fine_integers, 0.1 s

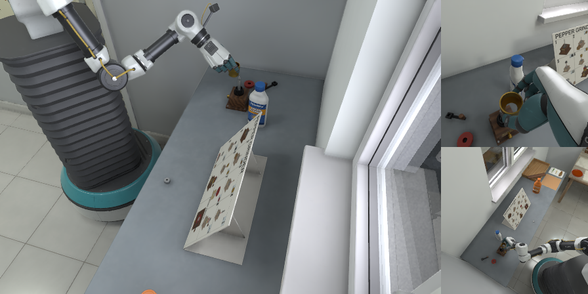R 501 -441 190, 57 -3 -82, -6 -100 0, 25, tips 14 18 124, 15 72 125, 7 45 63, -11 43 56, -22 42 51. Base. Camera -45 -1269 873, 33 57 -75, 85 -52 -2
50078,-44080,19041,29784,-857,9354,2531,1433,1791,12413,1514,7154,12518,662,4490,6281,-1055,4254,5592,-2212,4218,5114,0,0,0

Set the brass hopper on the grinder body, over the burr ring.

51716,-44094,19011,29732,-854,9494,1016,1524,3126,12201,1619,5954,12297,664,4499,6283,-1077,4279,5564,-2143,4134,5169,1,3,0
